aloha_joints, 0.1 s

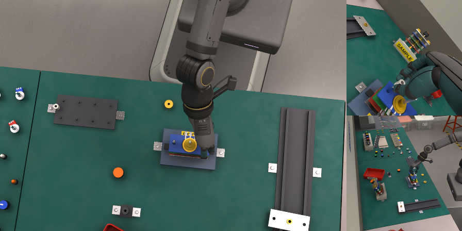R joints -24 1 -24 115 36 28 -45, 500 62 125, 7 8 -99, 94 33 9, 8, tips 13 29 104, 18 48 106, 4 50 105. Torso joints 429. Base. Camera 703 50 1344, -20 -6 -98, -27 96 -1
[-0.413, 0.025, -0.419, 2.015, 0.624, 0.492, -0.791, 0.09, 0.013, 0.029, 0.104, 0.018, 0.048, 0.106, 0.004, 0.050, 0.105, 0.429, 0.000, 0.000, 0.000]

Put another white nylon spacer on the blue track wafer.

[-0.400, 0.057, -0.413, 2.050, 0.730, 0.448, -0.899, 0.00, 0.014, 0.034, 0.103, 0.018, 0.045, 0.104, 0.004, 0.049, 0.105, 0.429, 0.000, 0.000, 0.000]
